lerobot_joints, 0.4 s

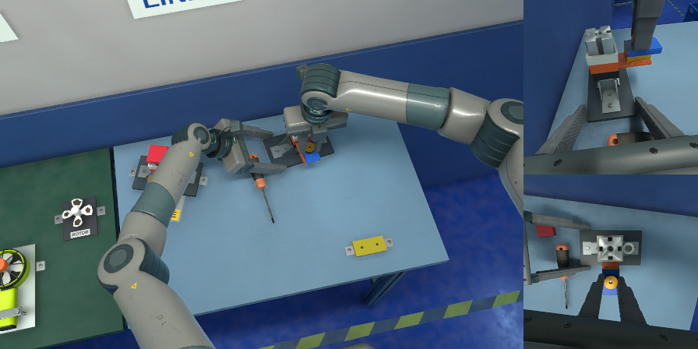R joints 75 10 -82 76 -109 90 67, 678 10 112, 6 1 -100, -4 -100 -1, 25. L joints 58 28 -72 59 -68 55 -75, 734 85 19, 8 -74 -66, -99 -11 0, 94. Torso joints 763. Base. Camera 154 213 1123, 43 -7 -90, -22 -98 -3
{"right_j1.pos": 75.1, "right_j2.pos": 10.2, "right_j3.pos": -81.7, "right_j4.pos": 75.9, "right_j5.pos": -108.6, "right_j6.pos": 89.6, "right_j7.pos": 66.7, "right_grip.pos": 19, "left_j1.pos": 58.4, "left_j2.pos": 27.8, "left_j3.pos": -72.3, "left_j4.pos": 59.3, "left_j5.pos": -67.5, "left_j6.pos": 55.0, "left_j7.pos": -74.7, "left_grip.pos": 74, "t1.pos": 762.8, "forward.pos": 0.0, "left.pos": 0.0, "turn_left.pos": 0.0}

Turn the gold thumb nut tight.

{"right_j1.pos": 74.8, "right_j2.pos": 10.3, "right_j3.pos": -81.4, "right_j4.pos": 76.1, "right_j5.pos": -109.0, "right_j6.pos": 89.8, "right_j7.pos": 70.7, "right_grip.pos": 12, "left_j1.pos": 58.5, "left_j2.pos": 27.8, "left_j3.pos": -72.4, "left_j4.pos": 59.2, "left_j5.pos": -67.6, "left_j6.pos": 55.0, "left_j7.pos": -74.6, "left_grip.pos": 69, "t1.pos": 762.8, "forward.pos": 0.0, "left.pos": -0.1, "turn_left.pos": 0.0}
